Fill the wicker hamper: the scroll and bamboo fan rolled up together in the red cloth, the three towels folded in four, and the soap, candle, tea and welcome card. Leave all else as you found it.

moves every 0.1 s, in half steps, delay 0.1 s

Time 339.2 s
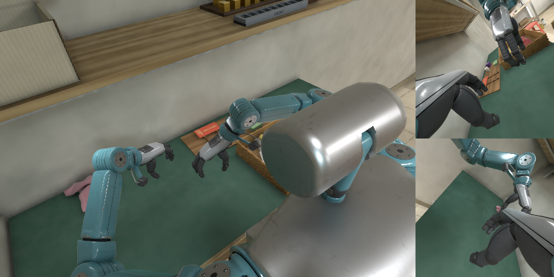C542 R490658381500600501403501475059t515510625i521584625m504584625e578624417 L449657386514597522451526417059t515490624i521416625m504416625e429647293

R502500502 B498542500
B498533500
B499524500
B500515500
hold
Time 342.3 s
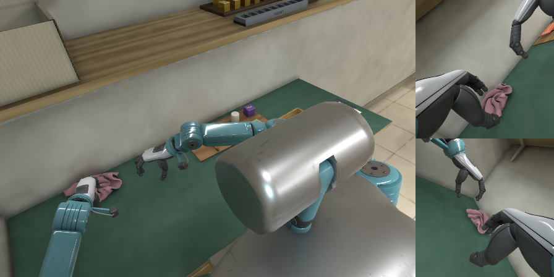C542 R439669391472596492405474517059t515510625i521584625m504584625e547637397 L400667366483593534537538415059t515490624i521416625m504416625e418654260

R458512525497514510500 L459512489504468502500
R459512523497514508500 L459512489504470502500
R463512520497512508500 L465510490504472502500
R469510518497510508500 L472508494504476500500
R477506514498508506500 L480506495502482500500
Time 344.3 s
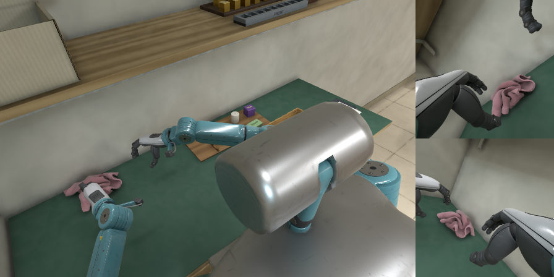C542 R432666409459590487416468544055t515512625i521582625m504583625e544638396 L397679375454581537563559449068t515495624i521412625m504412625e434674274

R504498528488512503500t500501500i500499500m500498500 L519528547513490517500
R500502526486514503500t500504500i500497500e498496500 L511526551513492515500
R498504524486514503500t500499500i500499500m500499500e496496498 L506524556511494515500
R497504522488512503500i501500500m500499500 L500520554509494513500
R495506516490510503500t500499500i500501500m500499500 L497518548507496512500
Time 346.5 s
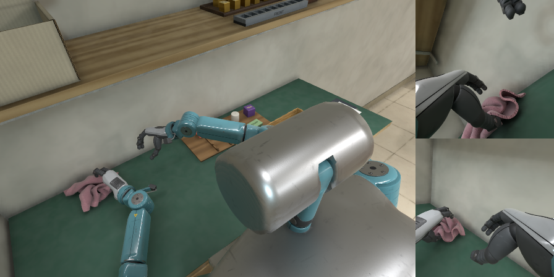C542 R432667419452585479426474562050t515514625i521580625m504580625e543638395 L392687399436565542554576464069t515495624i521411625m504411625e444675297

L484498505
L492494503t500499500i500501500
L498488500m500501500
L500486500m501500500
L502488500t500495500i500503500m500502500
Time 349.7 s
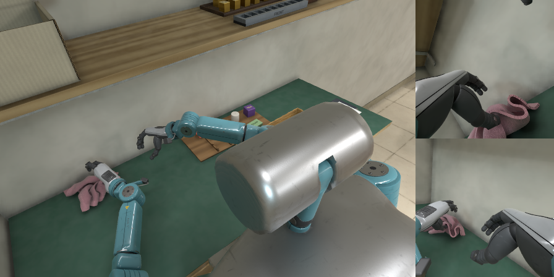C542 R432667419452585479426474562050t515514625i521580625m504580625e543638395 L386682402435563543553578465061t515492624i521415625m504415625e442671300

L502500500502500506500
L502500498502500506500t500495500i500503500m500502500
L502500498502500504500t500498500i500502500
L500500498504500504500t500495500i500503500
L502500500504500504500t500499500i500501500m500502500
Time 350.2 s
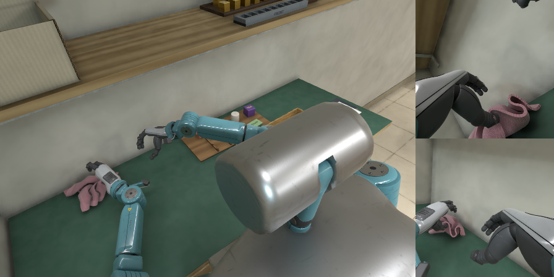C542 R432667419452585479426474562050t515514625i521580625m504580625e543638395 L386681402433559545549581468056t515488624i521417625m504417625e442672300

L502500500502500504500t500496500i500503500
L502500498502500504500t500499500i500502500m500503500
L502500498502500504500t500497500i500502500m500501500
L502500498t500492499i500505499m500503499
L502500498502500504500t499500500i500501500m500501500
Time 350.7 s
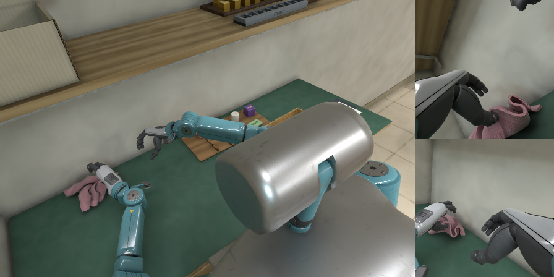C542 R432667419452585479426474562050t515514625i521580625m504580625e543638395 L387681402431556546546583469048t516484624i521421625m504419625e443673299

L502500498t500495500i500504500m500503500
L502500498t500501500i500501500
L502500498500500502500t500498500m500501500
L502500498t500492499i500505500m500503500
L504500498502500502500t500497500i500504500m500505500
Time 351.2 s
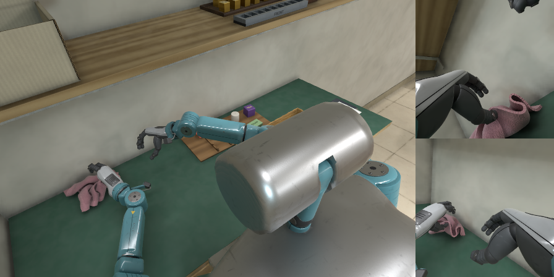C542 R432667419452585479426474562050t515514625i521580625m504580625e543638395 L388681401430554546545584470043t515481624i521424625m504422625e443673299

L504500498
L504502498t500498500i500504500m500505500
L504500498m500505500
L506502498t500494500i500506500m500507500
L506502496t500492500m500510500
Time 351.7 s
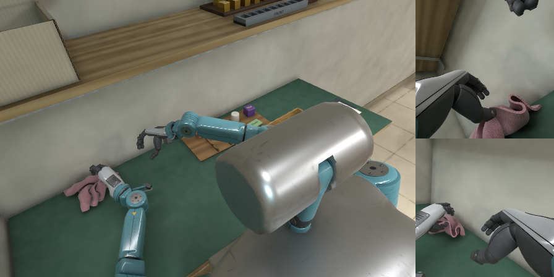C542 R432667419452585479426474562050t515514625i521580625m504580625e543638395 L389681401429553547544585471029t516475624i521431625m504431625e443674298

L508504495t500497500i500504500m500505500
L508506493t500497500i500504500m500505500
L510506495t499497500i500504500m500505500
Li500504500
Lt500497500i500504500m500505500
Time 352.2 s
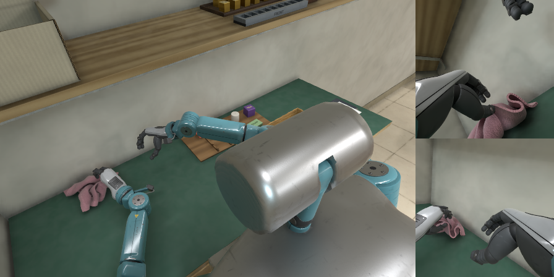C542 R432667419452585479426474562050t515514625i521580625m504580625e543638395 L391682399429553547544585471014t515469624i521438625m504440625e444675297

Lt500496500i500504500m500505500
Li500504500m500505500
L500500498t500496500i500504500m500505500
Lt500496500i500504500m500505500
Lt500496500i500505500m500505500
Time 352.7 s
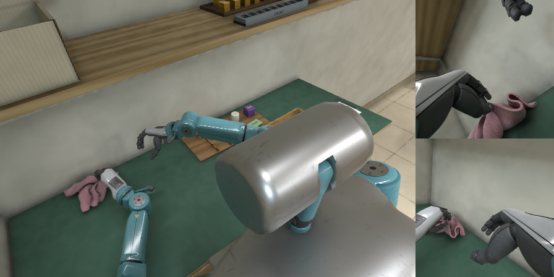C542 R432667419452585479426474562050t515514625i521580625m504580625e543638395 L391682399429553547544585471003t515464624i521444625m504448625e444675296

Lt500496500i500505500m500505500
Lt500496500i500505500m500505500
Lt500496500i500505500
Lt500496500i500505499
Lt500494500
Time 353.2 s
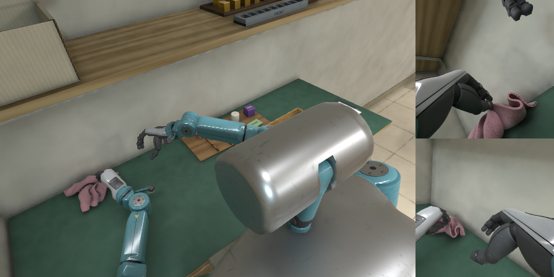C542 R432667419452585479426474562050t515514625i521580625m504580625e543638395 L391682399429553547544585471000t515460625i521449626m504453626e444675296

Lt500493500i500504499
L502496500498502496500t500492499
L504492498495508492500t500501498i500491501m500492499
L506490498493512488500t500505498i500491501m500490499e479494479
L508488497491516487500t500500498i499500499m500496499
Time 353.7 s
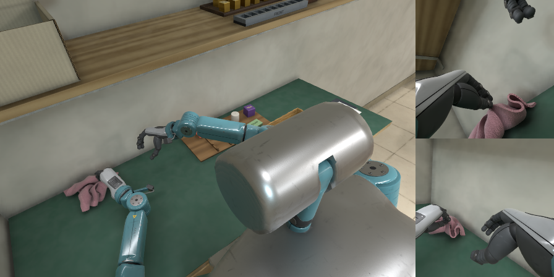C542 R432667419452585479426474562050t515514625i521580625m504580625e543638395 L392681399434558549547582466000t515459625i521444626m504447625e442675294

L508484497487518485500t500505500i500497499m500495500
L508484497485518483500t500504500m500496500
L508486499485520485500t500507500i500493500m500493500
L508492501483520485500t500504500i500496500m500496500
L506494502481518487500t500504500i500496500m500496500
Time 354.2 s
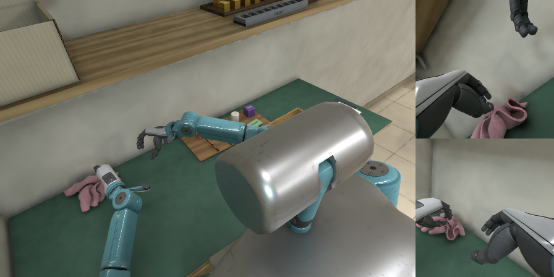C542 R432667418452585479426474562050t515514625i521580625m504580625e543638395 L394679399452572550550569448011t515466624i521440625m504440625e433670289

L504498506479518487500t500503500i500497500m500497500
L503500508475520488500
L501500510471520486500t500502500
L501502510471522486500
L501504510471522488500i500499500m500499500
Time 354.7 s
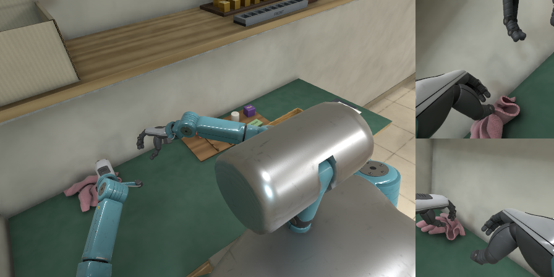C542 R432667419452585479426474562050t515514625i521580625m504580625e543638395 L396679400469587538545549425017t515469624i521437625m504437625e425659291

L501506510471520488500
L501508510471518488500
L501510510475518490500
L501510510479514491500t500501500
L501512508484510495500
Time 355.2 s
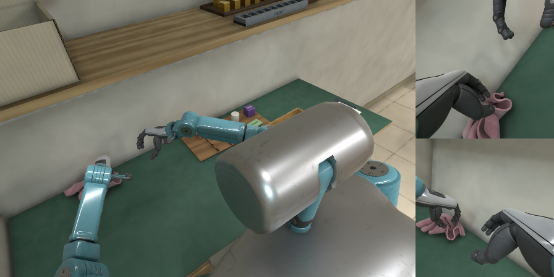C542 R432667419452585479426474562050t515514625i521580625m504580625e543638395 L396682402483596520535525410019t515470624i521436625m504436625e422649299

L500514504490508497500
L500520502
L498526502
L498530502
L500528500
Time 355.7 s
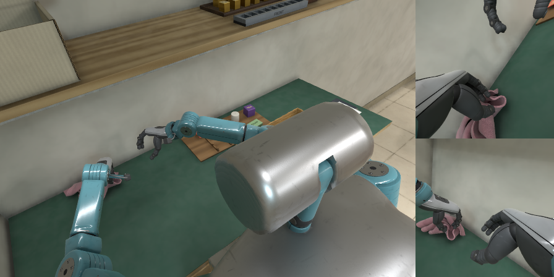C542 R432667419452585479426474562050t515514625i521580625m504580625e543638395 L396687403485597516533521408019t515471624i521436625m504436625e424649302

L500520500
L500512500
hold
hold
hold
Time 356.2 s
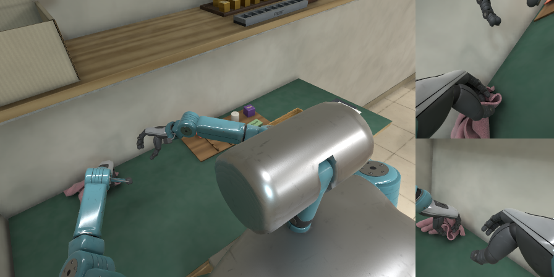C542 R432667419452585479426474562050t515514625i521580625m504580625e543638395 L396690403485597517533521408019t515471624i521436625m504436625e425650302

L500498498
L500498496
L498496494
L497496492
L495496490
L495498488
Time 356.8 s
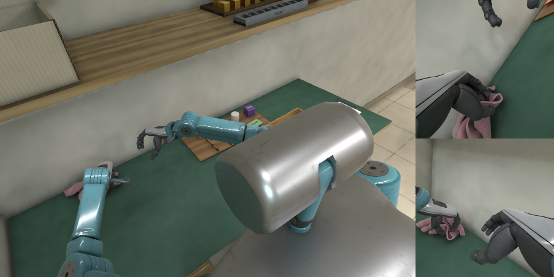C542 R432667419452585479426474562050t515514625i521580625m504580625e543638395 L396689401485597517533521408019t515471624i521436625m504436625e424650300

L493498488e489494487
L493500488
L491500491
L493504492
L494502494
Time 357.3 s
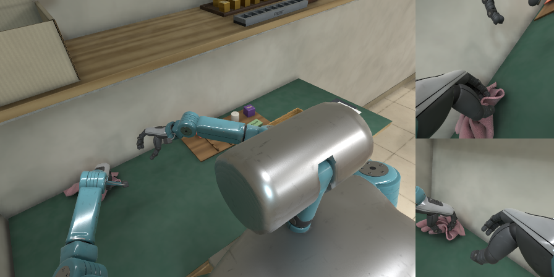C542 R432667418452585479426474562050t515514625i521580625m504580625e543638395 L394689399485597517533521408019t515471624i521436625m504436625e422650297

L496502496
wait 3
Lt501498500i500502500
Lt501492498i500505498m500502499
L500500502t500499500i500501500m500501500
L500500504t500495499i500503500m500502500
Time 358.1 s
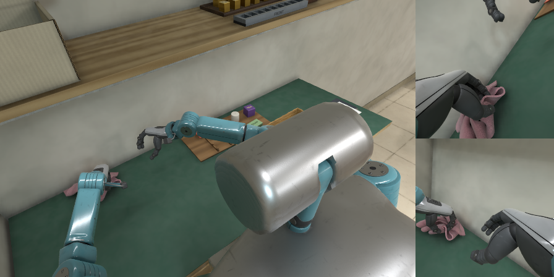C542 R432667419452585479426474562050t515514625i521580625m504580625e543638395 L393690398485597517533521408016t515468624i521438625m504436625e422650297

Lt500502501i500499501
L502500502t500498501i500504501m500504501
L502500502t500498501i500503500m500504500
L502500504t500497499m500501499
Lt501489496i499508497m500504498
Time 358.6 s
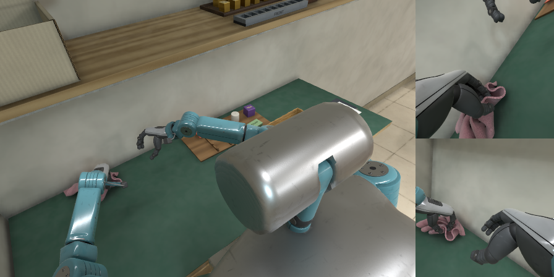C542 R432667418452585479426474562050t515514625i521580625m504580625e543638395 L393690399485597517533521408009t515465624i521442626m504441625e422650298

L500498502t502483494i499512496m500506498
L500498502t502483494i499511496m500507498
L500500502
Li499510496
Lt501484494i500511496
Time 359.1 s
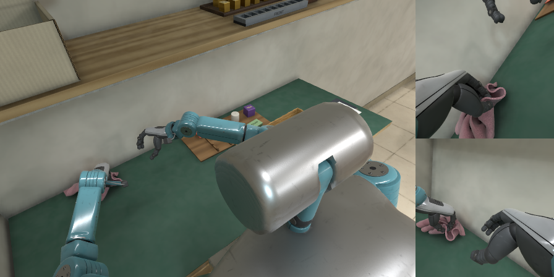C542 R432667418452585479426474562050t515514625i521580625m504580625e543638395 L393690399485597517533521408001t516460623i521444625m504444624e422649298

hold
hold
Lm501505498
Lt501484494
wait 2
R506500500498500500500 L502492498502500500500i498512495
R512500499496502502500t500499500i500501500m500501500 L504484496504502498500
R522502499494502504500 L507474491506502496500
R530502498492502505500t500498500i500502500m500502500 L509466489510502493500
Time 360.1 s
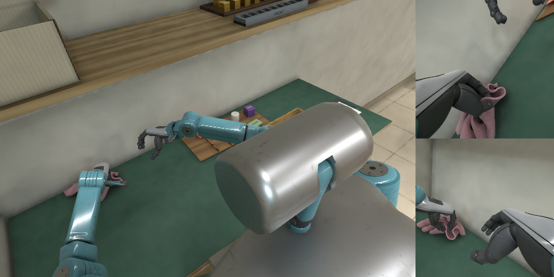C542 R433667418452585478427474563051t515514625i521580625m504580625e544639395 L394688399485597518532522408001t516460623i521444625m505443624e422649297

R538502498490502507500t500498500 L513456485512502495500
R542502495490502507500t500497500i500502500m500502500 L517450483514502495500
R546504495488502507500 L523448482514500497500
R546504493488502507500t500498500i500502500m500502500 L525452484512500501500
R546506493488502507500 L527452486512498503500
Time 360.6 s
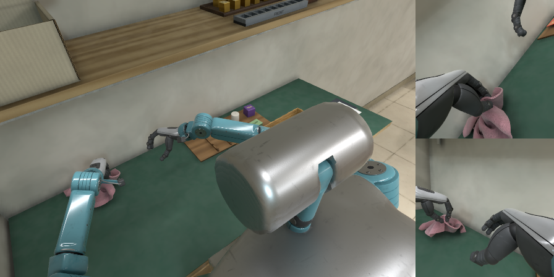C542 R444668417446579472430476567056t515511625i521582625m504582625e559646400 L399675395489595529532531411001t516460623i521444625m505443624e418649287

R544506491490502507500t500498500i500502500m500502500 L533454488512498503500
R543506489490502507500e553514507 L537456488512496505500
R543506489490502507500t500498500i500502500m500502500 L539456489512496505500
R541508489490502507500m500501500 L542458491512496503500
R537508490490502505500m500501500 L544460491510496503500
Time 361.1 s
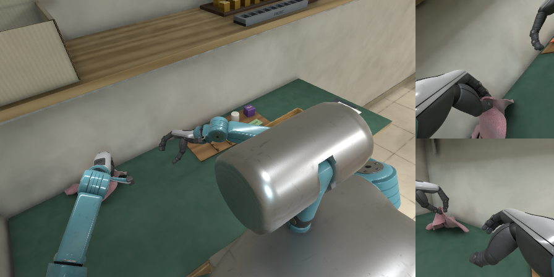C542 R454669415441574467433478570060t515509625i521584625m504585625e570650401 L407664393485591539533542415001t516460623i521444625m505443625e417651283

R536508492490502505500t500499500 L546464493510496503500
R534508492492502505500i500501500m500501500 L544466493508496503500
R532508492492502505500 L546468495508496503500
R530508492492502505500t500499500 L548468495508496503500t502484494e505502514
R528512492492502505500 L552470497508494503500e507502518
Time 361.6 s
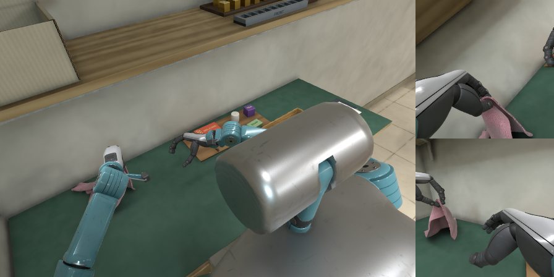C542 R464671412437567462436481574063t515508625i521586625m504586625e583655400 L420653391480586547535551421001t515460623i521444625m505443625e419653285

R526510494494502504500 L552470497508494503500e512504523
R522508495496500502500 L548476499506496504500
R518510497496500502500 L540482499504498504500m500506498
R512506497496500502500 L530488500502498502500
R508504497 L520492499502498500500
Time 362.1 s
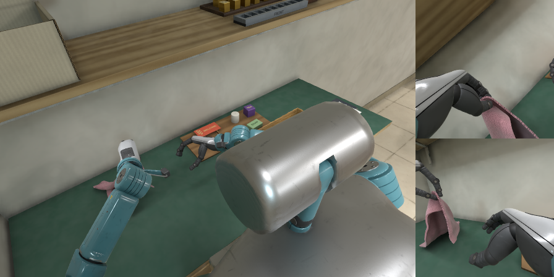C542 R470673411434564460437482575063t515508625i521586625m504586625e589656399 L432647391475582551536557426001t515459623i521444625m504443625e422654291

R504502498
L502500500
L500500500
hold
hold
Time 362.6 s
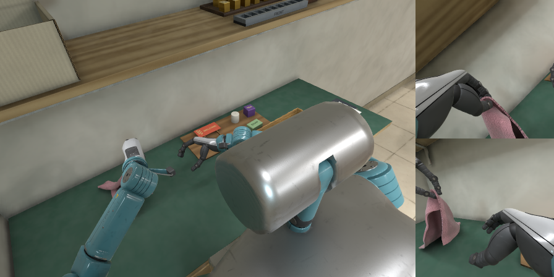C542 R471673411434563460437482576063t515508625i521586625m504586625e589656399 L434646391475582551537557427001t515460623i521444625m504443625e422654291

hold
hold
hold
hold
hold
